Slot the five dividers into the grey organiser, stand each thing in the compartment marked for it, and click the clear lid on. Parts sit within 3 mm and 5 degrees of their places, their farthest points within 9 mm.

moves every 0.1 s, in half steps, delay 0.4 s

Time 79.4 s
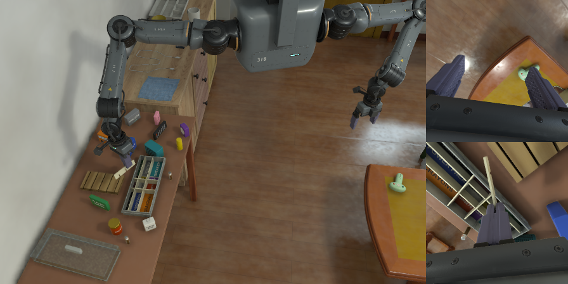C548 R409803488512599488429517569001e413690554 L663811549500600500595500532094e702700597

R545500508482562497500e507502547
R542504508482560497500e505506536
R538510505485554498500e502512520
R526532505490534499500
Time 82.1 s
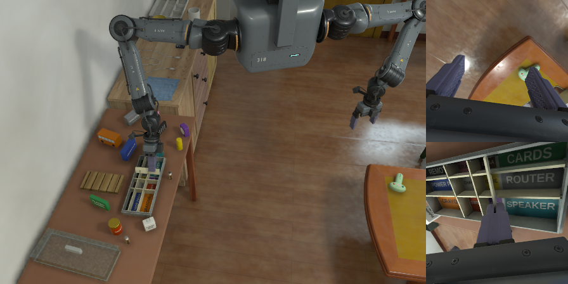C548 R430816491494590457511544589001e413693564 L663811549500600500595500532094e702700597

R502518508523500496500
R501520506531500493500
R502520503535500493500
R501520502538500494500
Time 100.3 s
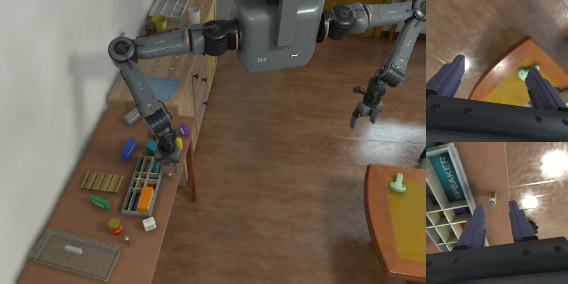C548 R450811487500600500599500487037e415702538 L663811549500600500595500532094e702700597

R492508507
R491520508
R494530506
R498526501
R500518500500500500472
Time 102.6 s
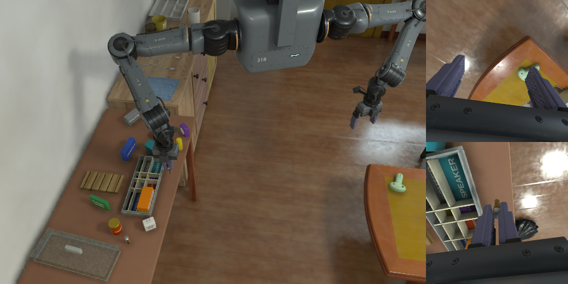C548 R448805488500600500599500487011e414700541 L663811549500600500595500532094e702700597

R398504505
R410508502
R443512501
R479516501
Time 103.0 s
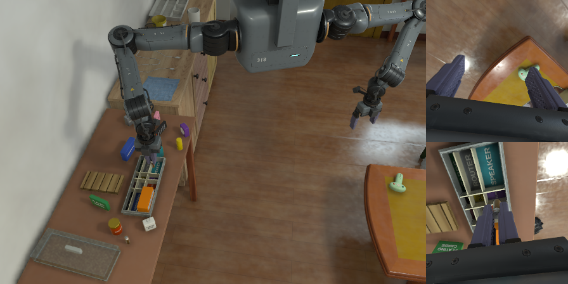C548 R429798489500600500599500487011e413699553 L663811549500600500595500532094e702700597

R497512499
hold
hold
hold
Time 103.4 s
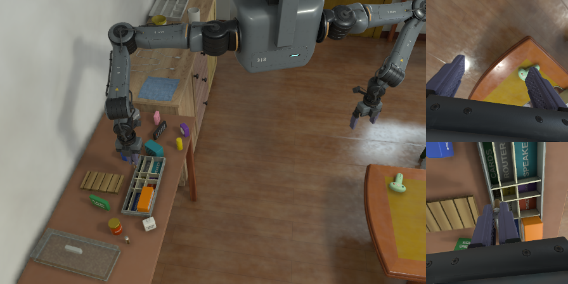C548 R413800490500600500599500487011e413698555 L663811549500600500595500532094e702700597

R501500502
hold
hold
hold
R501506497
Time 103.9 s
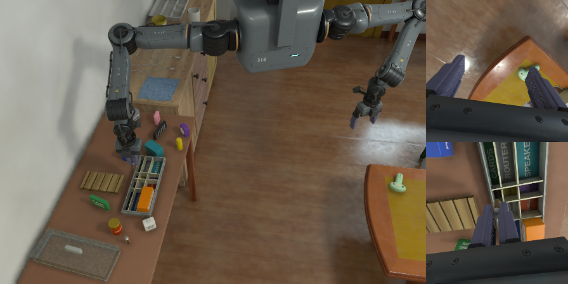C548 R413801490500600500599500487011e413698555 L663811549500600500595500532094e702700597

R500512496
R499524494
R498532492
R500534493
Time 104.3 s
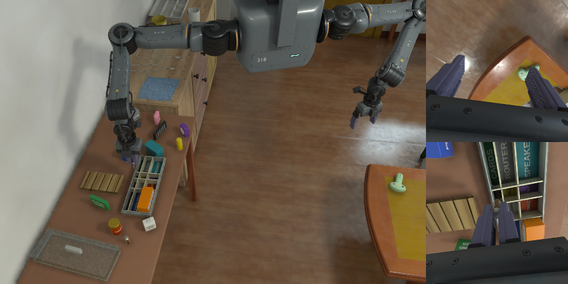C548 R413801490500600500599500487011e413698555 L663811549500600500595500532094e702700597

R501534497
R500534500
R498534501
R499530503
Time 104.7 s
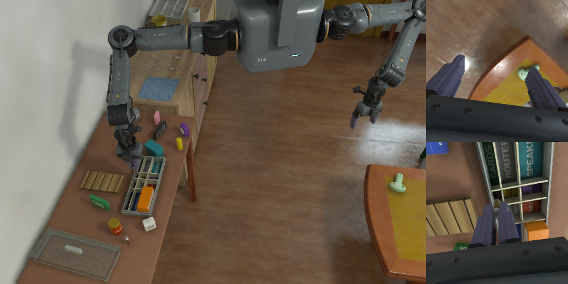C548 R413807488500600500599500487011e413699551 L663811549500600500595500532094e702700597

R501522506
R502514508
R501506509
R500502504
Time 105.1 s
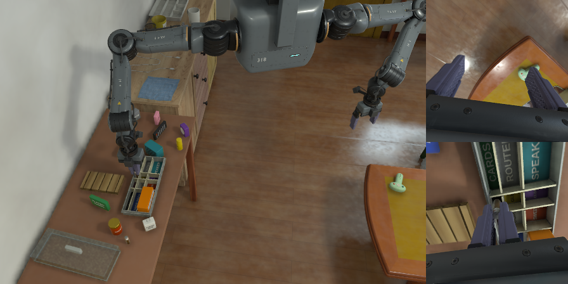C548 R413815488500600500599500487011e413700547 L663811549500600500595500532094e702700597

hold
hold
R500500500
hold
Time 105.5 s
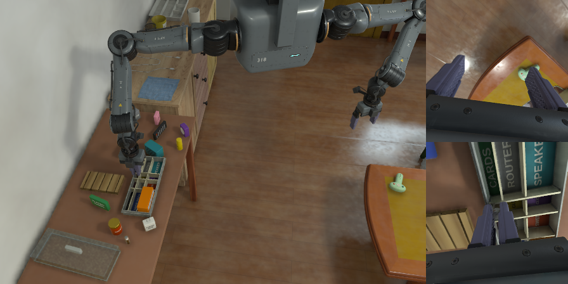C548 R413817490500600500599500487011e413700547 L663811549500600500595500532094e702700597

hold
R500500500500500500514
hold
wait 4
R500498500
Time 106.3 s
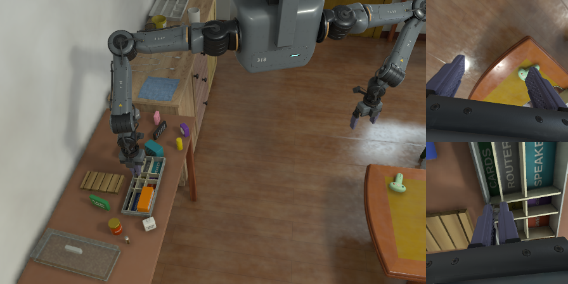C548 R413817490500600500599500487018e413700547 L663811549500600500595500532094e702700597

R500492500
R500478500500498500500
R498460501500494500500e498498524
R499448498502480499511e498498524
R500444493504458500500e500496512
R500452477505444501500
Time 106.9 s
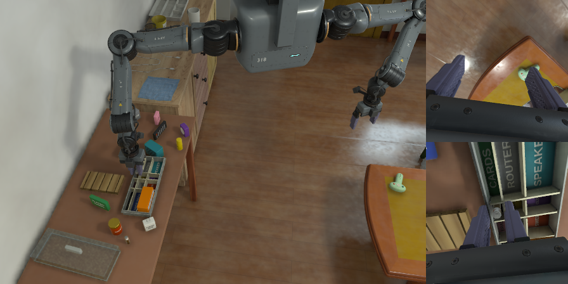C548 R413817490500600500599500487025e413700547 L663811549500600500595500532094e702700597

R501470451505440501500
R501488434507440500500
R500496430506440503500
R500500430505440504500
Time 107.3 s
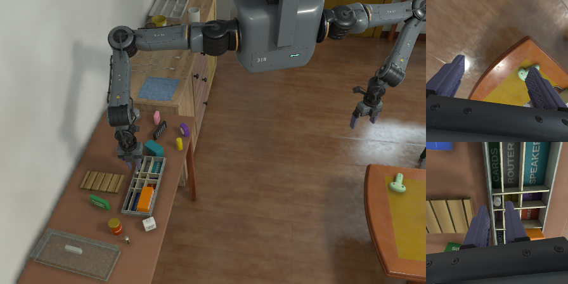C548 R413806489500600501600500504025e413699552 L663811549500600500595500532094e702700597

R499500428505440504500
R498500427505440504500
R498500427503440505500
R498500427503438505500
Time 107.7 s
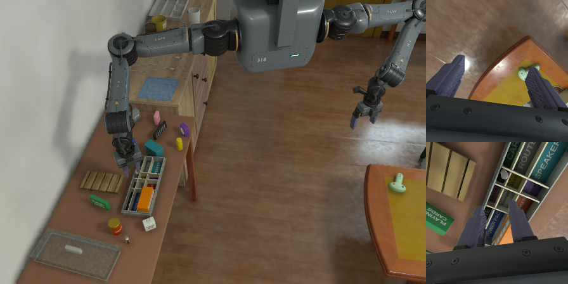C548 R413802476497600505587500549036e414701539 L663811549500600500595500532094e702700597

R500500426503438505500e532504439
R500500426501440506500e533500441
R497498425500440507500
R498500427500440507500
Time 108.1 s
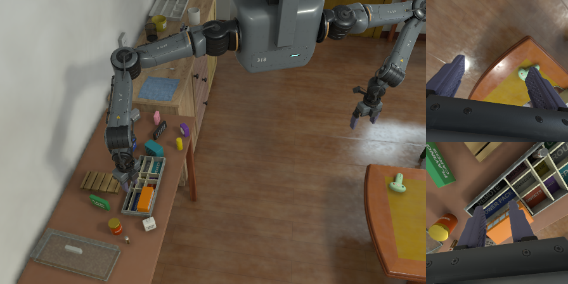C548 R413802460492599506556500583036e419704523 L663811549500600500595500532094e702700597

R500500426500440507500
R502500425499438505500
R501500423499438505500
R498502427497440506500
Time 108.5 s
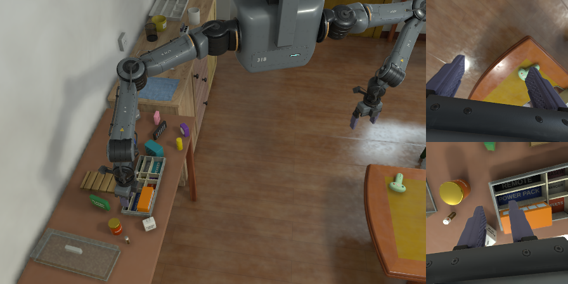C548 R412802444485599502513500599036e427705509 L663811549500600500595500532094e702700597

R502506429496440505500
R500518442496442505500
R501532458496448505500
R501536478498464504500
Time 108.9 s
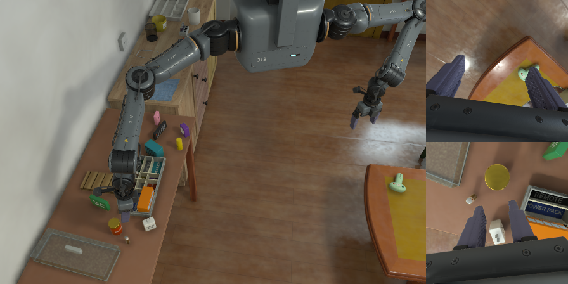C548 R412802427482598494466500594036e435707498 L663811549500600500595500532094e702700597

R500530493
R499518498
hold
hold
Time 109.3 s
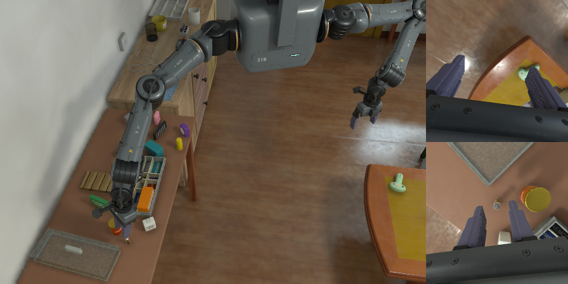C548 R412806414483597484430500571036e443710491 L663811549500600500595500532094e702700597

hold
hold
hold
R500506500
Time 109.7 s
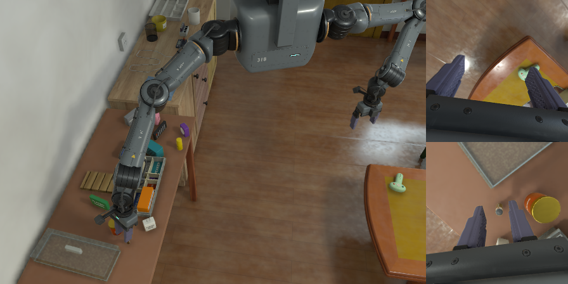C548 R413810413484597482425500567036e445713490 L663811549500600500595500532094e702700597

R498514501
R499522503500498500500
R499526503
R500524500
R502518499499500498473
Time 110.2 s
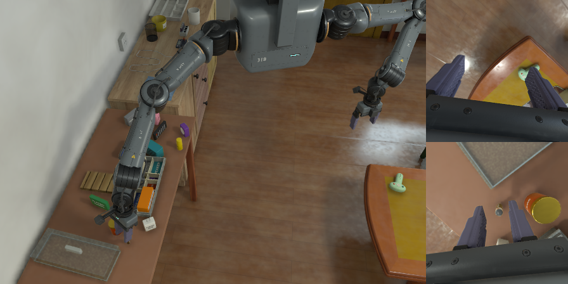C548 R412811413484597482426500567036e445713490 L663811549500600500595500532094e702700597

R500510500
R498506501
hold
hold
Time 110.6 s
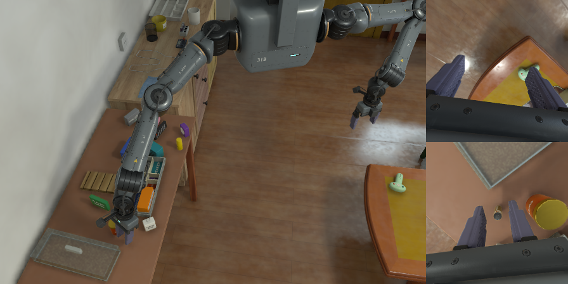C548 R412816413484597482425500566036e447717489 L663811549500600500595500532094e702700597

hold
hold
hold
R500500500500500500497
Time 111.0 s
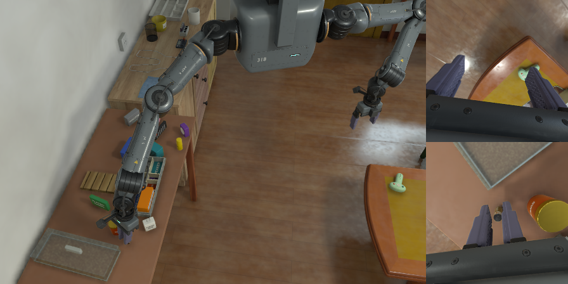C548 R412817413485597482425501566013e448718489 L663811549500600500595500532094e702700597

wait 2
R500496500
R500488500
R500472500
R498452501
R499430503500494500500
R498418513501488502500e452438533
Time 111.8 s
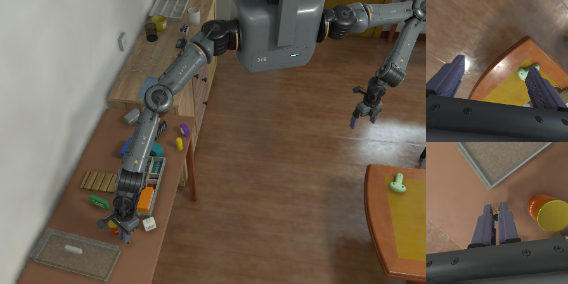C548 R412817413485597482425501566011e448718489 L663811549500600500595500532094e702700597

R499434545501482502500
R500462582500478500500
R499486605499476498500
R500496609501476497500
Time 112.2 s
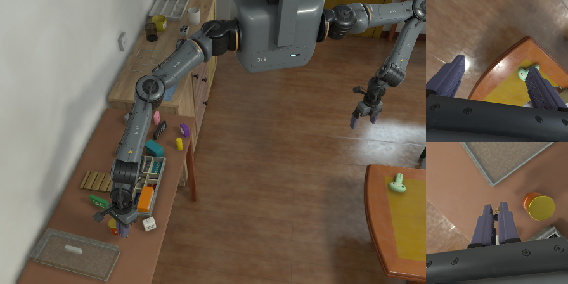C548 R412804414485597481423500564011e442710493 L663811549500600500595500532094e702700597

R501500608502476499500
R500502609500476500500
R500502609500478500500
R500500609502478499500
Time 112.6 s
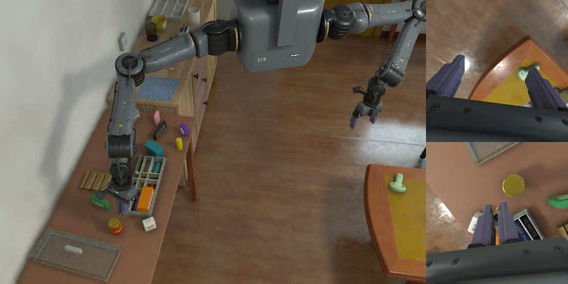C548 R412797432488597478413500550011e425701512 L663811549500600500595500532094e702700597

R500500609502476499500e486510618
R499502608502476499500e494514615
R500506602502478499500
R501508588500480500500
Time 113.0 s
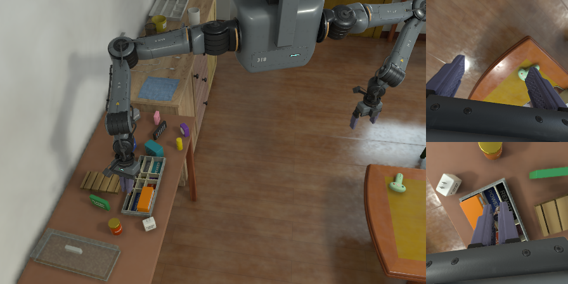C548 R412797456491597477406500534011e415702538 L663811549500600500595500532094e702700597

R499512554500488500500
R499516522501494497500
R501510502
R500504500500500500500
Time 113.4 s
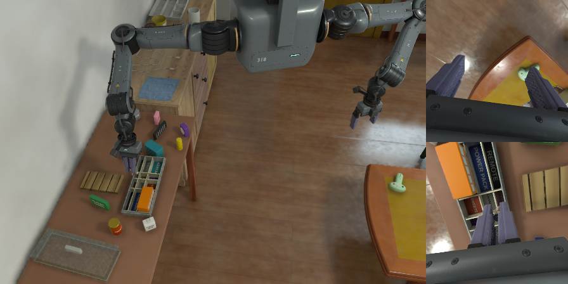C548 R413797480495597476401499517011e413703562 L663811549500600500595500532094e702700597

hold
hold
hold
R500508500
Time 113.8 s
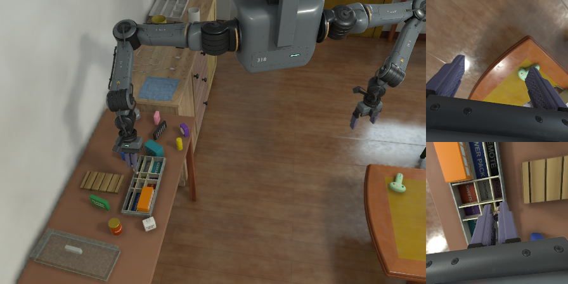C548 R413800484497597476401500512011e414703569 L663811549500600500595500532094e702700597

R498518501
R498534501
R499546503
R501544502e499508482
R500538500e499510487
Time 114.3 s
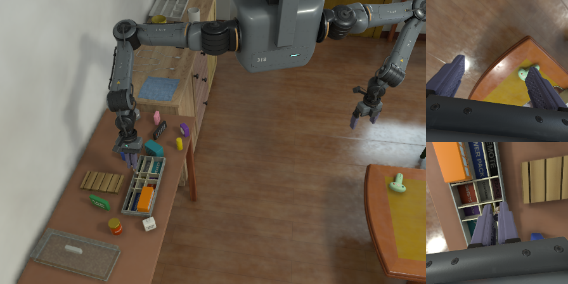C548 R413800485497597476401500513011e414703569 L663811549500600500595500532094e702700597

R500532500500502500500
R500528500
R500522500
R500514500
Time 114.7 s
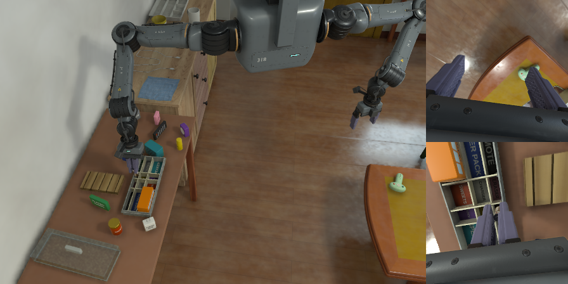C548 R412809485497597476401500513011e413703565 L663811549500600500595500532094e702700597

hold
hold
hold
hold
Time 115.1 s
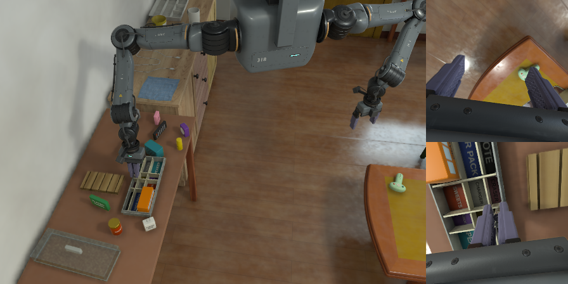C548 R412816485497597476401500513011e413704562 L663811549500600500595500532094e702700597

R501500502500500500514
hold
hold
hold
hold
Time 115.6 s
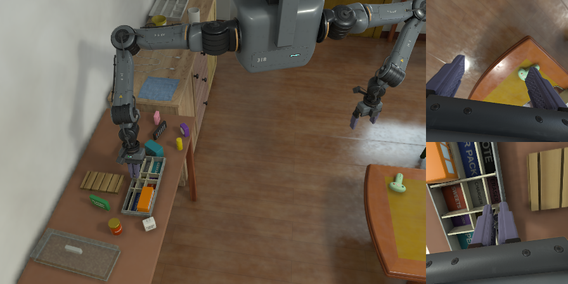C548 R412816485497597476401500513011e413704562 L663811549500600500595500532094e702700597

hold
hold
R500494500
R498484501
